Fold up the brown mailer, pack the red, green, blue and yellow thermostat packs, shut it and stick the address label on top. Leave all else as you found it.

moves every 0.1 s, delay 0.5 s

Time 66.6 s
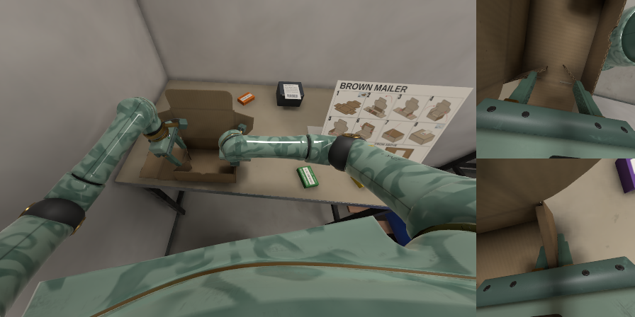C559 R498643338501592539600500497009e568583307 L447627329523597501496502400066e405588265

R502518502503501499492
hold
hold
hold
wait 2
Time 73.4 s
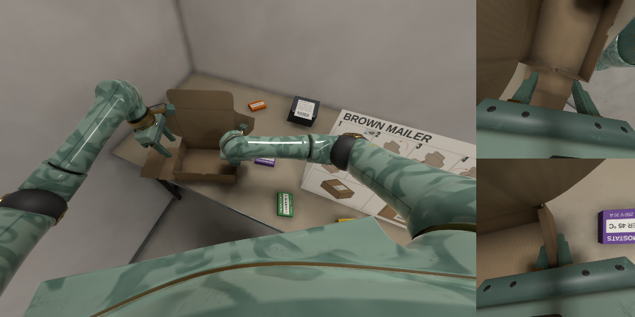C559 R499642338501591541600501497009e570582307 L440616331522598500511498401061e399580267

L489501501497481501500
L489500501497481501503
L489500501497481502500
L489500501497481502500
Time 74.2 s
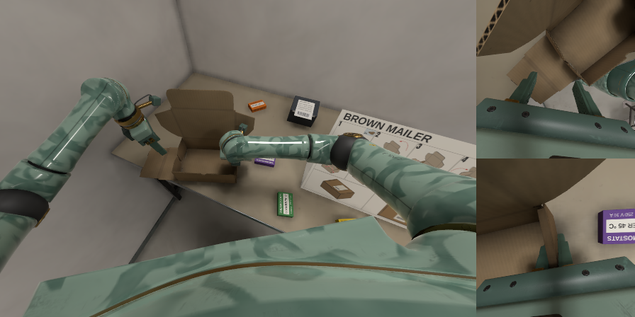C559 R499642338501591541600501497009e570582306 L430616331517599502563491423067e394576265

L489500500497481501500e497498498
L489501501497481501500e498499499
L490502501497481502500e498498500
L490502501497481502500
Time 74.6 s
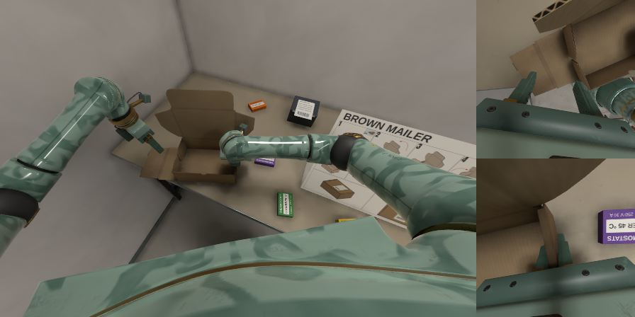C559 R499642338501591541600501497009e570582306 L426616331514599502580490441067e392574265

L491502500497481502500
L491507500497483501503
L488523500499489501500
L484541500
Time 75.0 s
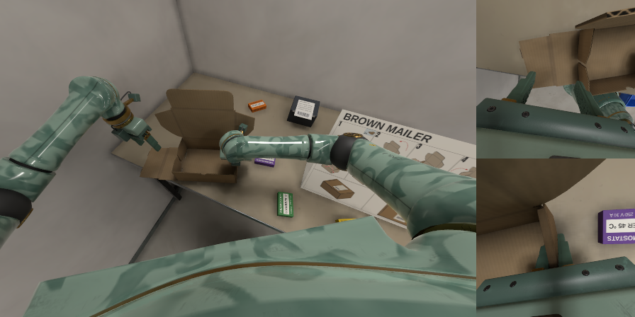C559 R499642338501591541600501497009e570582307 L420617331511599501595490469070e390573264

L484550500500499500500
L487549501
L493537501
L498522500
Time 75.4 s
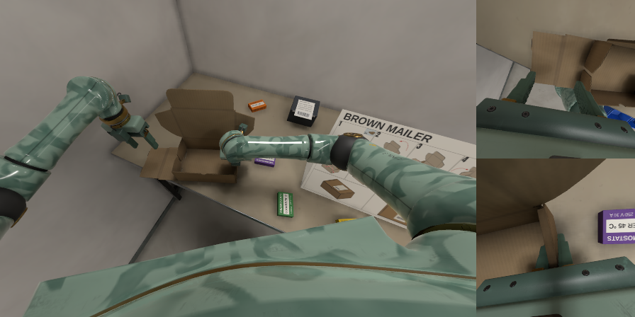C559 R499642338501591541600501497009e570582306 L416619332509600500599491495073e390573263

L500510500
L500503500
hold
hold
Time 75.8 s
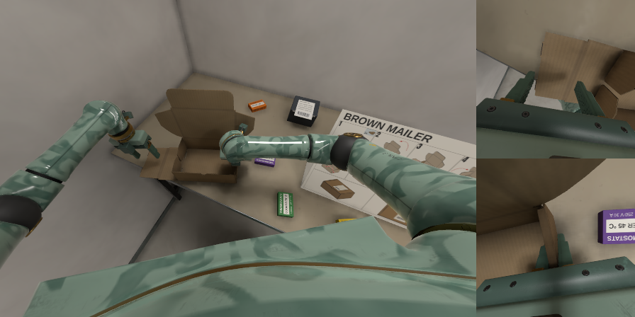C559 R499642337501591540600501496009e570582306 L410639331509600499600491498073e394580261

L500506500
L500510501
L501508501
hold
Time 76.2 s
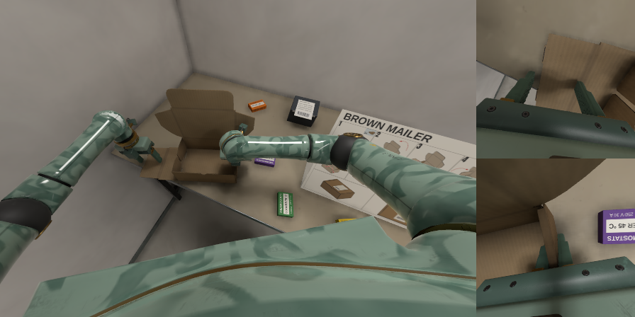C559 R499642338501591541600501496009e570582306 L410643331509600500600491497073e394581261

hold
L504505500
L507504500
R501504501 L510502500
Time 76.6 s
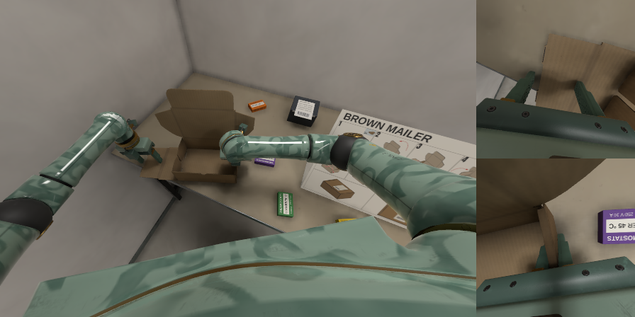C559 R499642338501591541600501496009e569582307 L410644332508600500600492497072e395582262

L513501500
L511497500
L506492500500501498500
L505486500
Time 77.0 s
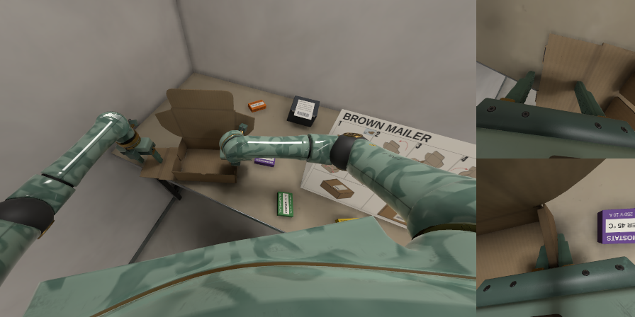C559 R499642338501591541600500496009e570582307 L410644332506600500600494498074e395582262

L507482501
L510480501
L513481500
L516482500
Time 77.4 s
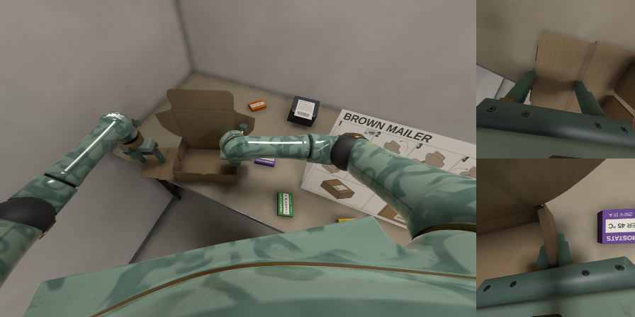C559 R500642338501591541600500496009e570582306 L413643331507600500600493497074e395581261

L518483500
L520486500
L521489499
L521492500
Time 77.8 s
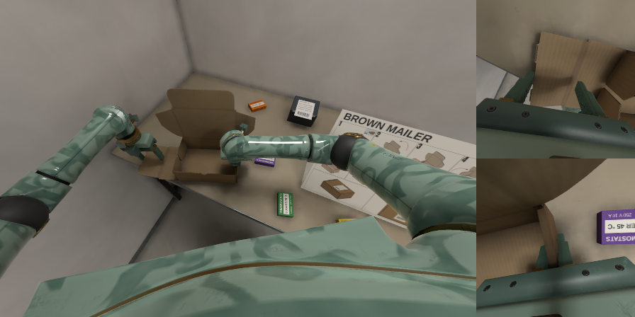C559 R500642338501591541600500496009e570582307 L414637332507600500600493497074e394580262

L517494500500500497478
L497493501502500490500e494502491
L474490502504500484460e485501480
L458492502505499481460
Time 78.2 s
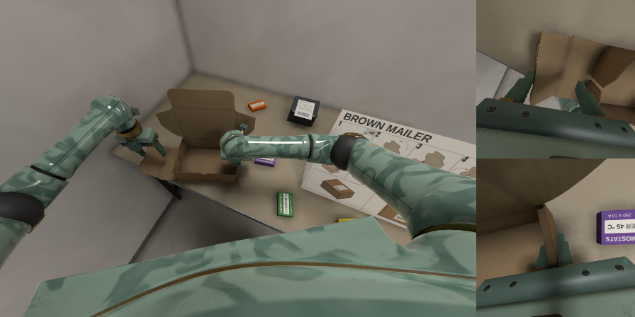C559 R500642338502591541600500496009e570582307 L420630331507600500600493497074e393577264

L456499502505499481460
L460512502505498482500
L466524502505498484460
L478534501503498488467
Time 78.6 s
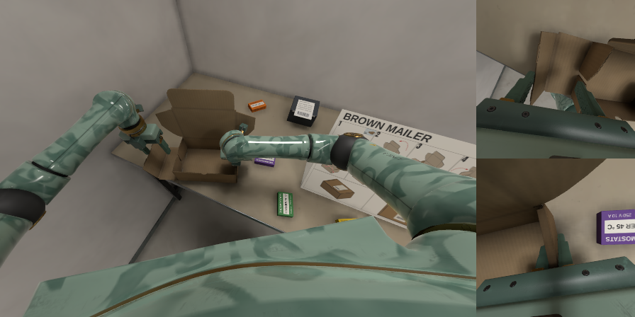C559 R499642338501591541600500496009e570582306 L424626331512599501599488497072e392577264

L490535500501499492500
L498523500500500496500
hold
hold
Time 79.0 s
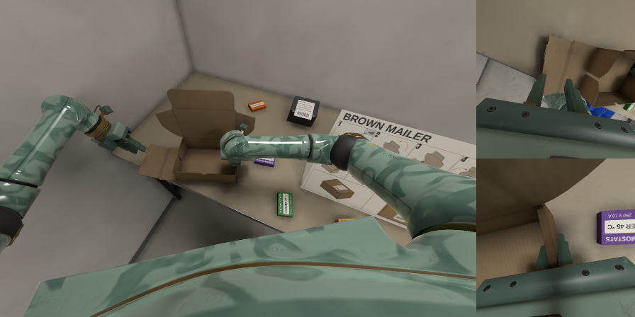C559 R500643338501591541600500496009e570582306 L404627332541591510591459497033e387578255

hold
hold
hold
L508509500
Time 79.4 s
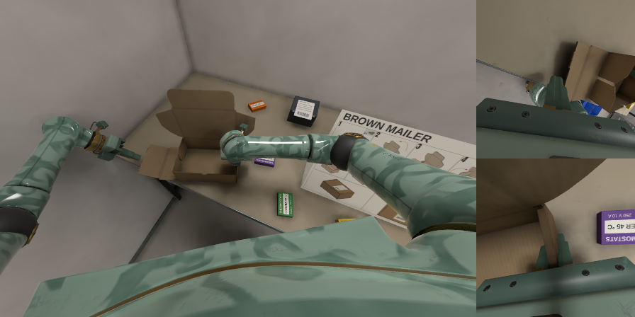C559 R500643338501591541600500496009e570582306 L400638332550586512586450497000e391581257

L515514500
L519504500501500500500
L519488500501499499500
L519479499502498497500
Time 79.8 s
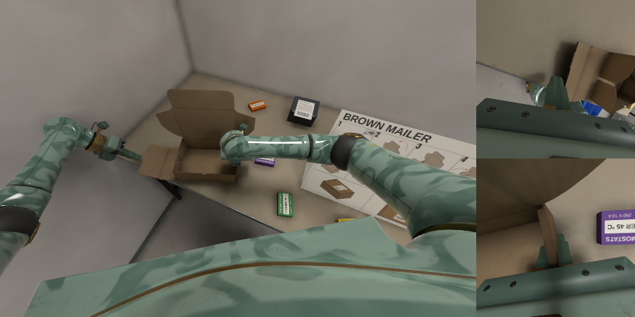C559 R500643338501591541600500496009e570582307 L400638332550586512587450497000e391581257

L519477499503498496512
L521478500503498496500
L522480500503499497522
L524481500
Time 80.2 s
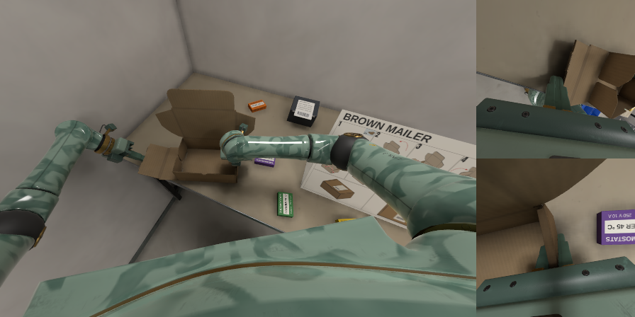C559 R500643338501591541600500496009e570582306 L406640332550586513587450497000e392583256

L525483499499500499523
L527487499498501500500
L528491499498501500524
L529494499498501500500
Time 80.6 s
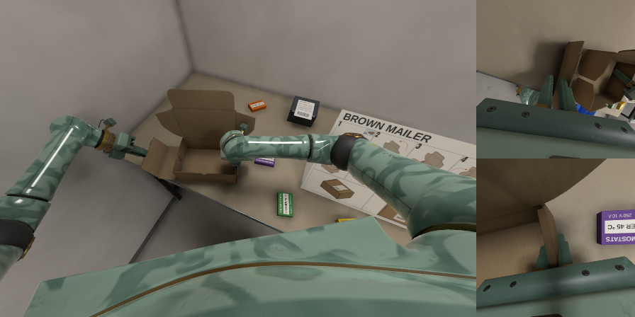C559 R500643338501591541600500496009e570582307 L416630332553583518584446497023e389583250

L529495500498501499497e509506508
L527496501499501497500
L523498502501500495496
L522502503502498495500
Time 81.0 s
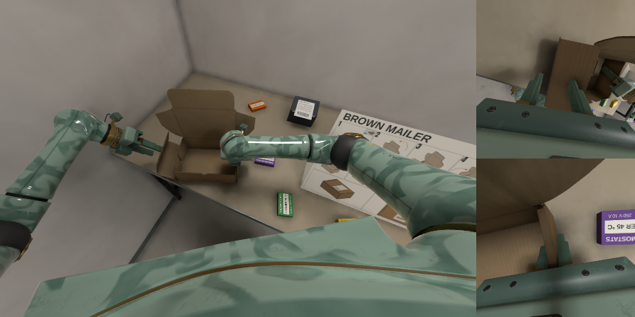C559 R500643338501591541600500496009e570582307 L425624331554583517584446497059e389583251

L520508504504497496495
L518512506505497502500
L513514507505496508493
L508514507506496513500
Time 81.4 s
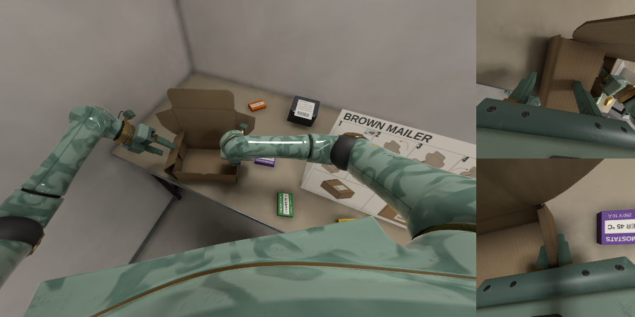C559 R500642338501591541600500496009e570582306 L437622331556581514582443497063e392584253

L504514507506497517494
L501514508507497518500
L500514509507497517495
L499515508507498517500
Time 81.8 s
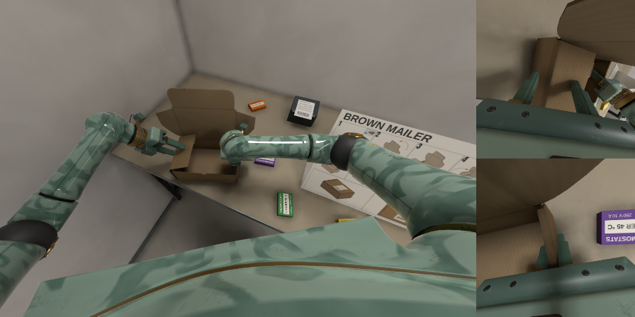C559 R500642338501591541600500496009e570582307 L445625333557580521582443497052e396588253

L499516507506498517496
L500515505506499518500
L499514505505499517492
L497508503503500511500
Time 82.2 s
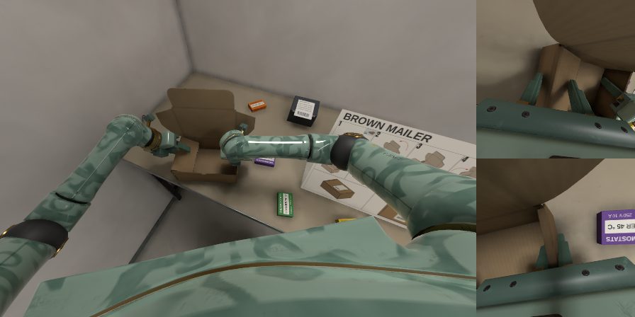C559 R500642338501591541600500496009e570582307 L447631337533589532594466497042e400591254

L498504502501500505491
L496502501500500502500
L496501501500500501490
L495501501500500501490
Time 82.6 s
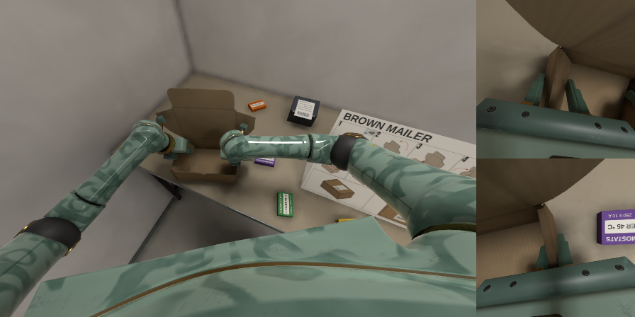C559 R500642338501591541600500496009e570582307 L446636339511591539599489496032e403593256

L496501501500500501490
L495501501500500502490
L495501501500500503495
L495501501503500506500
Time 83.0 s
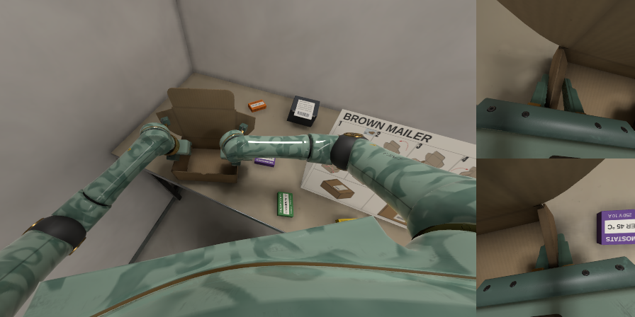C559 R500642338501591541600500496009e570582307 L445638339504591541600497497021e405594256

L494502502505500509504
L494502502507500511500
L494503502507500512505
L493503501507500512500
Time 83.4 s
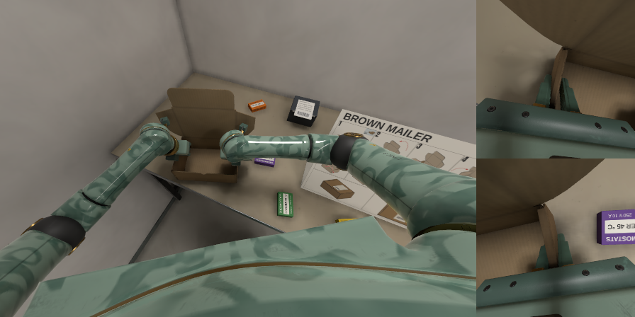C559 R499642338501591541600500496009e570582307 L444638339502591541600500496016e405594256

L494504501506501511500
L494508501504500507500
L495512501
L495514500
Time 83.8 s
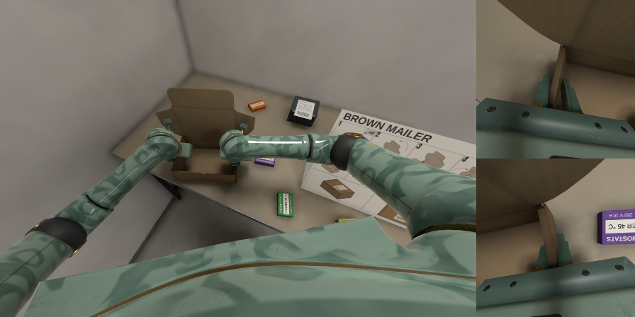C559 R499642338501591540600500496009e570582307 L443638340490587549599514496027e406595255

L495517500499500501500
L496517500
L496516500
hold
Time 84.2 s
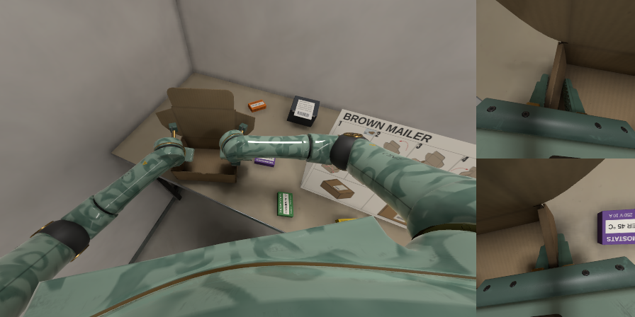C559 R499642338501591540600500496009e570582307 L442639340482582554597523497028e407596255

hold
hold
hold
L497511501502501499492
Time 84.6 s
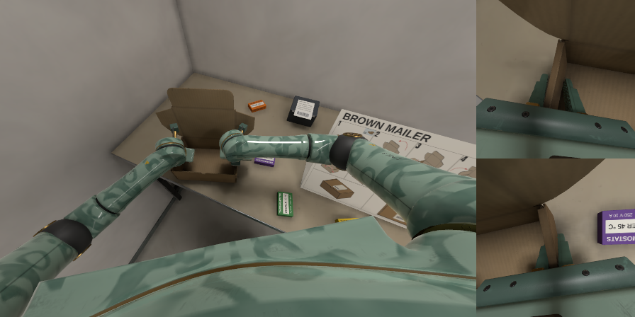C559 R499642338501591540600500496009e569582307 L442640340481583553597525497029e408596255

L497508501502501499490
L497504502
L497502502
L498501502
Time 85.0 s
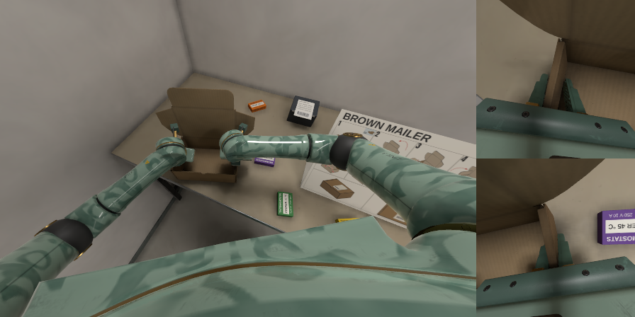C559 R499642338501591540600500496009e569582307 L442641340480583552597525497029e408596256

L498502502
L498505502502501501494
L498508501502500501500
L498512501
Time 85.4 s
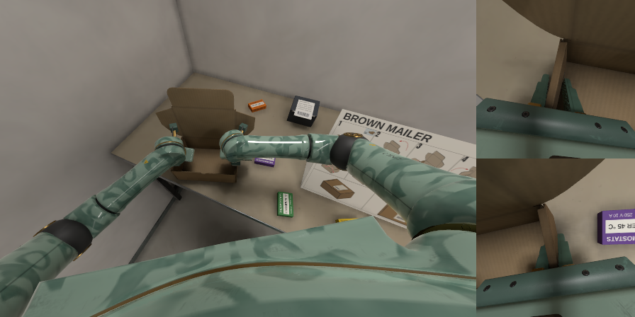C559 R499642338501591540600500496009e570582307 L442640340481584552597524497025e408596255

L498515501
hold
hold
hold
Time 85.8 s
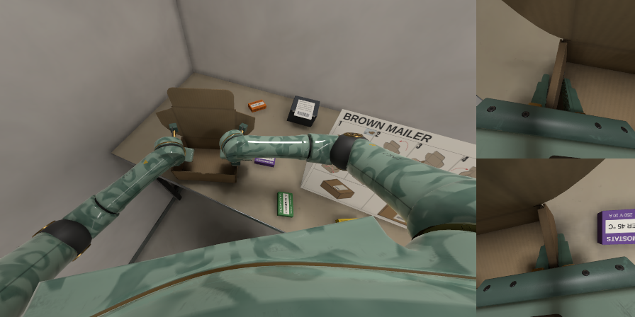C559 R499642338501591540600500496009e570582307 L442640340482583552597523497024e408596255

L498517501502500501506
L498518501502500501508
L498519501
L498518500
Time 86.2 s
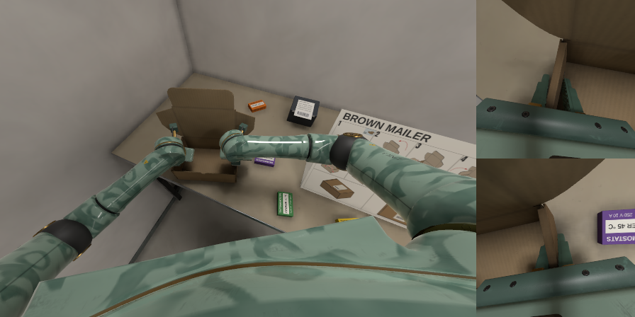C559 R499642338501591540600500496009e569582307 L442641340482583552597524496024e408596255

hold
hold
L498517501
hold
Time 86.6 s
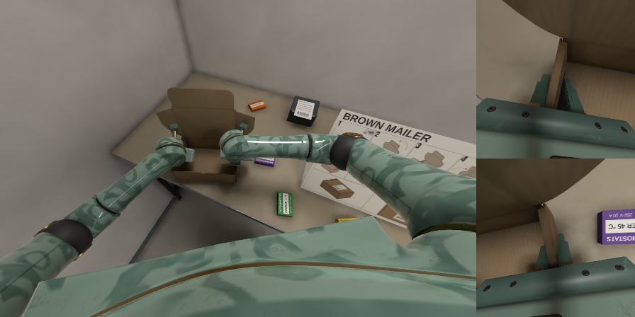C559 R499642338501591540600500496009e569582307 L441641340481583552597524496026e408597255

hold
hold
hold
R500501499500499500507 L499511502503501500510
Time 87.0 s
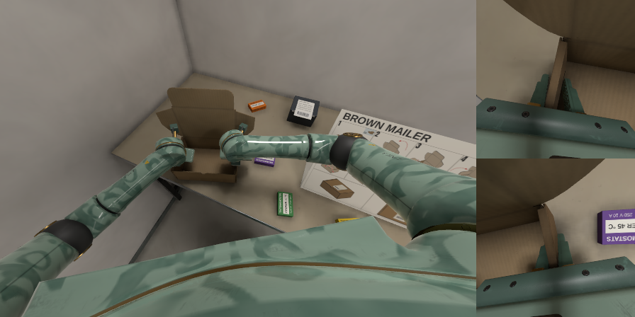C559 R499642338501591540600500496009e569582307 L441641340481583552597524497026e408597255

R500499499500499500521 L499504503503501500504
R500496501 L500498504503501499500
R500491500500500500500 L500491503502501499500
R499476492496500500500 L501480494498501498500
R498460483491500500500 L502471485494500497500
R498452480489500501500e501476514 L502467480491499497500
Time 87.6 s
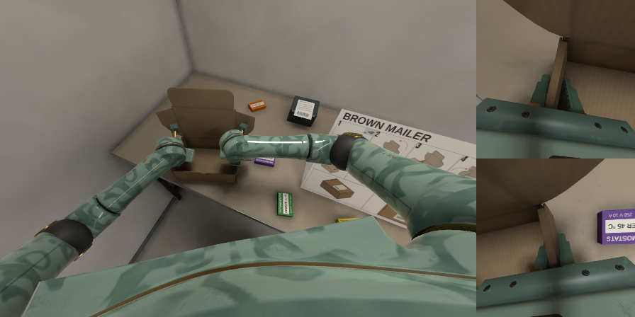C559 R499642338501592540600500496029e570582307 L441641340481583552597525496035e408597255

R501452482490500501511e503473515 L502467480490498497500
R512456495499496501500 L502467480489499496500e501495508
R525462509508491502511 L500467481489499496507e499493511
R532464516513488503500 L488463491490501497500
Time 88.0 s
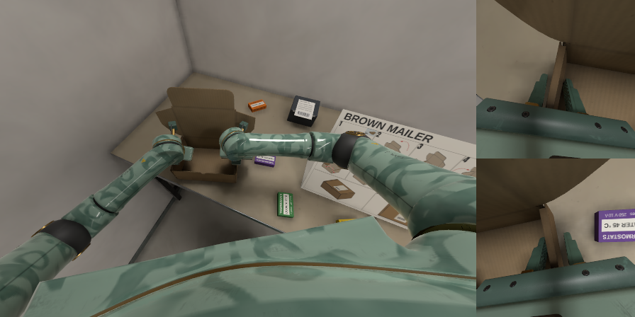C559 R500637336501592538600500496030e571580307 L442637339483584551597523495030e407596254

R533465517514488504510 L474459501492503498507
R532465517514489504500 L466456506492503499500e470462519
R531465517514489503512 L465456507492503499506e464452518
R531464517514489503500 L466456507493504498500e465446514
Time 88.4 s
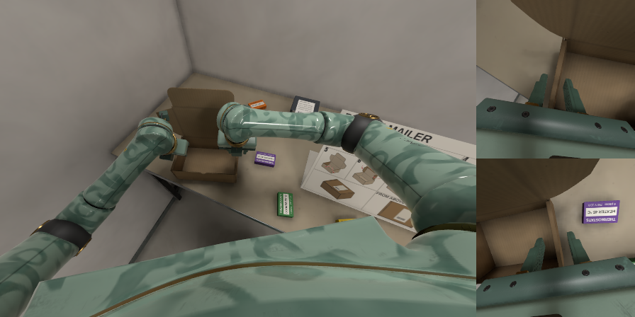C559 R503616331498595531600502501052e578569312 L443621330488592537598516493030e407594257

R532464516514489503510 L466456507493504498507
R532464516514488504500 L465456506493503499500e477452507
R532464516514488504511 L466457506493503499507e481452506
R531464516515488504500 L466457507493504498500e484451504
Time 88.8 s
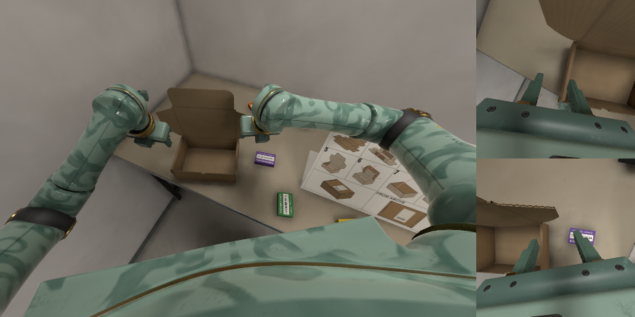C559 R516601338485587548598506519073e598564307 L432604330491596527599513488050e396579264

R530466517515489503511 L466457507493504498507e489451504
R529469520514489503500 L466456506493504499500e493450503
R529472523513489504500 L466456506494503499507e497450502
R531475529510492503500 L469458506495501499500e501453501
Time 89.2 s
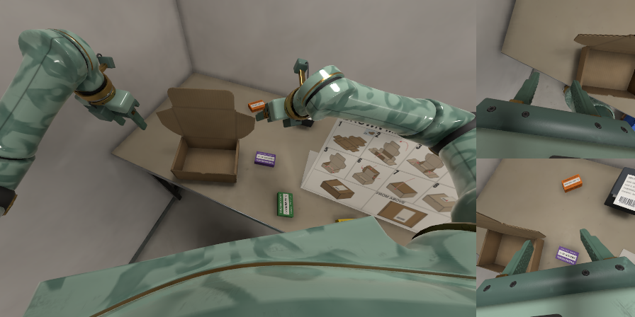C559 R529585346471574560593506537095e617556296 L417586333494598517598509482064e385558268

R533479534505496502500 L472462505497499499500e504457503
R532484539 L479472505502493499500
R530489542 L487481505507487499500
R529492543 L494489504510484499500
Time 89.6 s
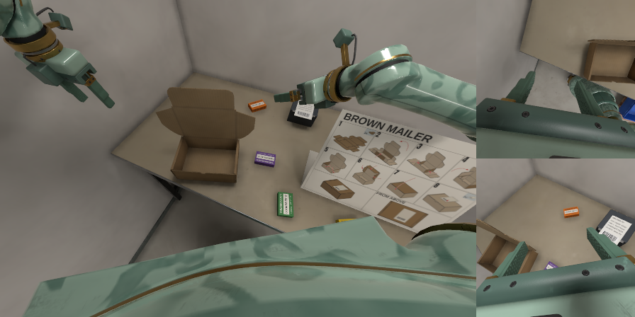C559 R540573353459561568586502551106e628549284 L405570335498600508597504476071e382542269

R529493544 L498494503511483499500
R528495544 L499496502510483499500
R526496541 L499496502509485499500
R516498526 L500497501506491499500
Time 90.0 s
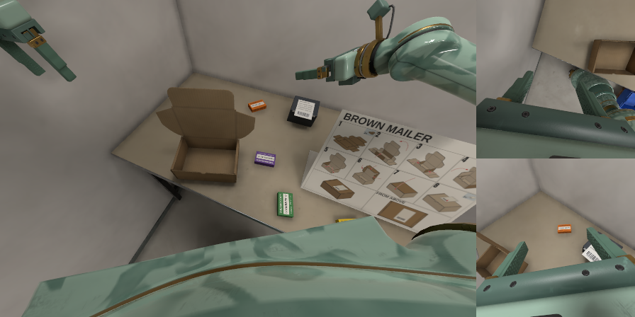C559 R555563370451553569582501557106e631544280 L392553338500600505598501482078e382525268

hold
hold
L500500499500500500500
R500500500
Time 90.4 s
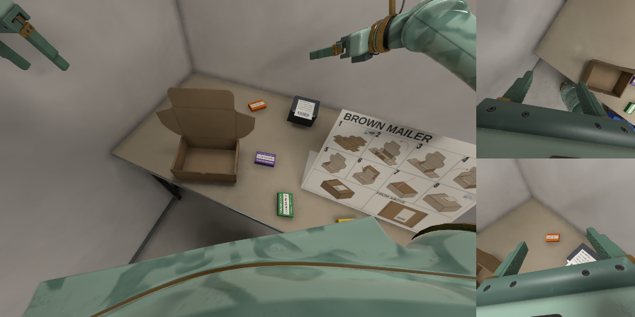C559 R566561387451553569582501557106e627546287 L391551339498598518600501504078e379526264

hold
B500500498
B500499493
B500498485
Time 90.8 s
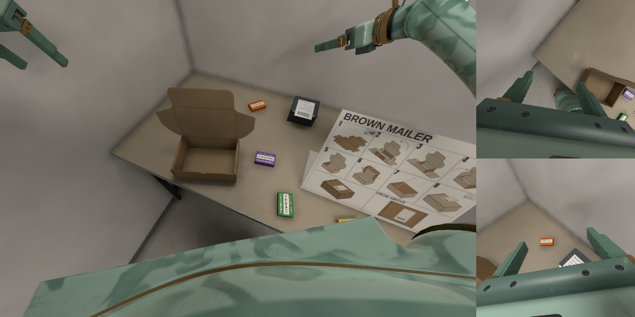C559 R570560394451553569582500557106e624547290 L391550339497597524599500512078e378526263

B500497477
B500497469
B499496461
B499495454
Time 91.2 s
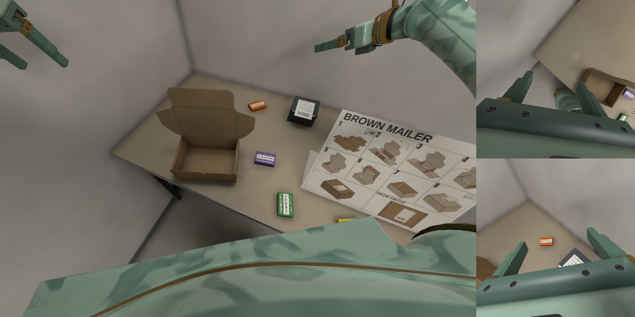C559 R570560394452553569582500557106e624547290 L391550339497597524599500512078e378526263

B499494448
B500494442
B500493436
B499493431
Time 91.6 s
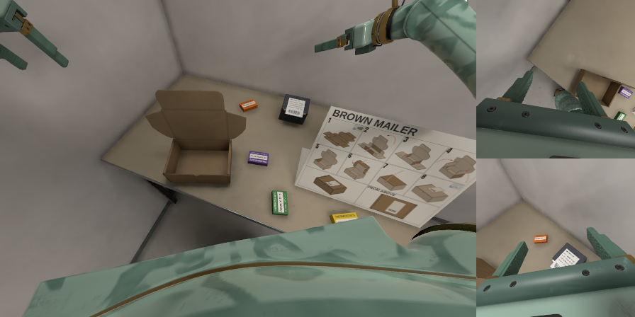C559 R570560394452553569582500557106e624547290 L391550339497597524599500512078e378526262

B499492426
B499492422
B499491420
B499491418
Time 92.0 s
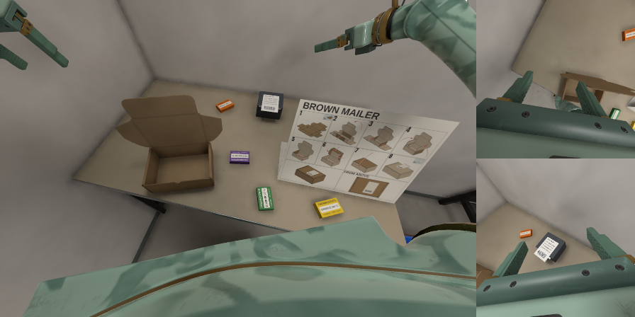C559 R570560394452553569582500557106e624547290 L391550339497597524599500512078e378526263

B499491416
B498491415
B498490415
B499491416
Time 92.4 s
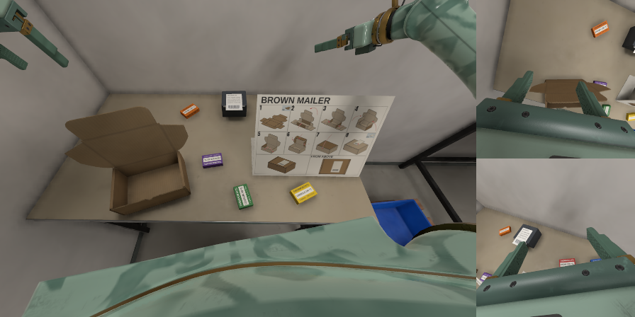C559 R570560394452553569582500557106e624547291 L391550339497597523599500512078e378526263

B499491418
B499491420
B499492423
B499493427
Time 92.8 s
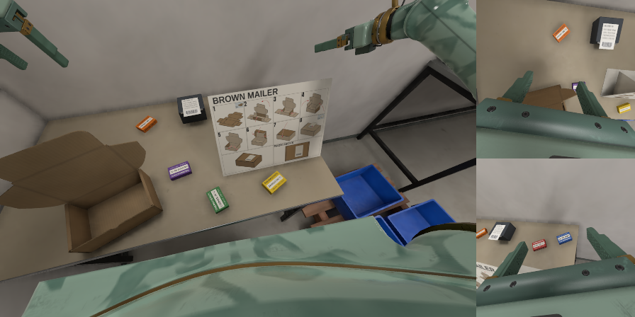C559 R570560394452553569582500557106e624547290 L391550339497597523599500512078e378526262

B499493432
B500493437
B500493442
B499494448
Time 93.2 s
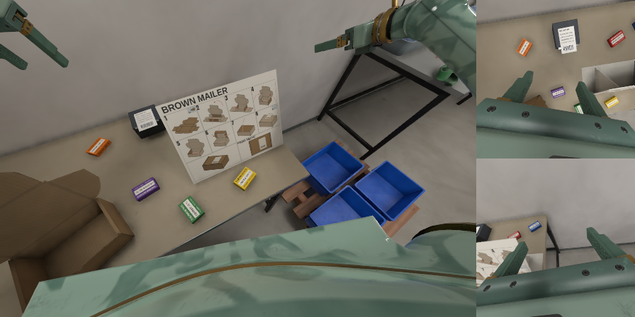C559 R570560394452553569582500557106e626547287 L391550339497597523599500512078e380526266

B499495455
B500496463
R499499499 B500497471
B500498478
